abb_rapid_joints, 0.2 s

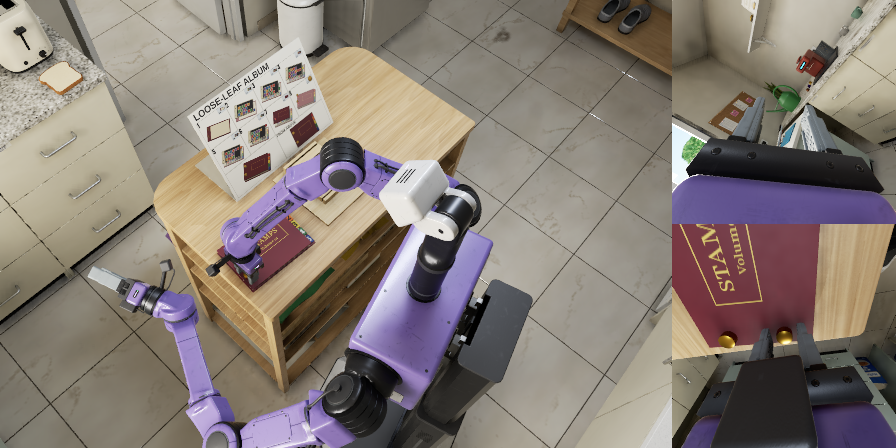R joints 124 -18 25 83 -5 -48 158, 497 9 37, 0 0 -100, -97 23 -1, 36. L joints 49 39 118 86 146 -55 -132, 738 238 211, 98 10 20, 22 -30 -93, 52. Torso joints 794. Base. Camera 19 495 1453, 21 -45 -87, -88 -47 3
T_ROB_R: MoveAbsJ [124.0,-17.9,25.2,83.1,-5.4,-47.6,157.8], vmax, fine, tool0;
T_ROB_R: g_MoveTo 36.2;
T_ROB_L: MoveAbsJ [49.3,39.4,117.6,85.7,146.0,-55.0,-131.5], vmax, fine, tool0;
T_ROB_L: g_MoveTo 52.4;
Set_torso [794.3];
Set_base [0.0,0.0,0.0];

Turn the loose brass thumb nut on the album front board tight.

T_ROB_R: MoveAbsJ [121.8,-14.4,28.5,82.8,-12.2,-49.5,145.5], vmax, fine, tool0;
T_ROB_R: g_MoveTo 31.2;
T_ROB_L: MoveAbsJ [49.3,39.3,117.6,85.5,145.9,-55.0,-131.5], vmax, fine, tool0;
T_ROB_L: g_MoveTo 52.0;
